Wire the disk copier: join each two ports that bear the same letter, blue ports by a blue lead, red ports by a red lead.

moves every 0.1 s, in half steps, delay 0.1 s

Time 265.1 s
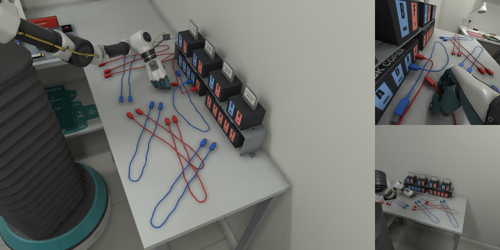C549 R494710490541591508526497403012t518527605i518564607m506544574r490540566l479539559e415646455

R506500502t500511498i502490496m500500497r500500497
R510500499t501510498i502491496m500500497r500500497l501500497
R508500498t501507498i501494498m500500497r500500497
R506498499t500504500i500497500m500500497r500500497l501501498
Rt500502501i500498501m500500497r500500497l501500498
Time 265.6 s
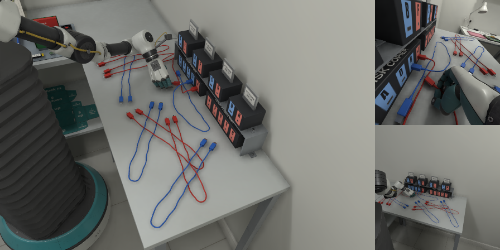C549 R496711490540591508526497403000t518538603i520555604m506544570r490540562l479539556e417643457

Rt500503500i500497500m500500497r500500497l500500498
Rt501505499i501495499m500500497l500500498
Rt500506498i501493498m500500497r500501497l500500498
Rt500507498m500500497l500501498
Rl500501498
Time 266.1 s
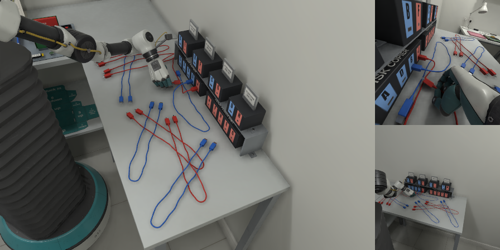C549 R496710490540591508526497403000t518539604i519553605m507544565r490540558l479540553e417643457

Ri501493497m500501498r500501499
Rt501508497l500501499
Rm500501499r499501499
hold
Rt500502499i500498499m500500502r500500502l500499501
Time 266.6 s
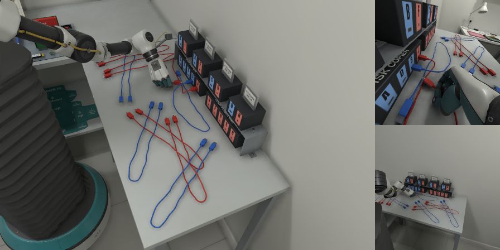C549 R496710490540591508526497403000t518540605i519553606m507545563r490542557l478542551e417643457

Rt500495502i499506501m500499504r500499506l501499503
Rt499491502i498510501m500499510r500499505l501498507
Rt499490503i498511502
Rt500489503i499508501r500500502
Rt499491503i499506501m500500502r500500502l500500502
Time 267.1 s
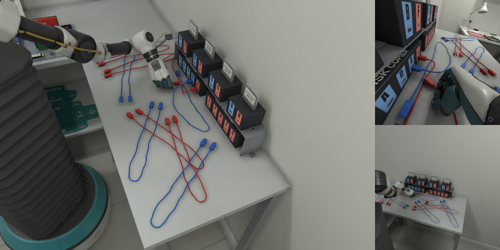C549 R497710490541591508526497403004t518534605i518563607m507544572r490541562l479539558e417643457

Rt499492503m500500502r500500502
R494496501t499497502i500499500r500500503
R494480501t500503499i501494498m500500499r500500501l500500499
R493466500499504502500t500508497i502490496m500500497r500500497l501500497
R490458501500516500500t501510496i502491496r500500497
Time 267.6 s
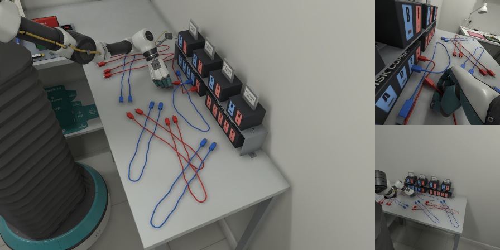C549 R496708490540591508526497403006t518532605i518563606m507544573r490541565l478539558e417643457

R486464500500530500500t499497502i499503502m499500502r500500502l500500502
R481474504500538500500m499500502r500500502l500500502
R481480504500538500500t499493503m500500502r500500502
R483486501500530500500m500500501r500500501l500500501
R488488497500520500500
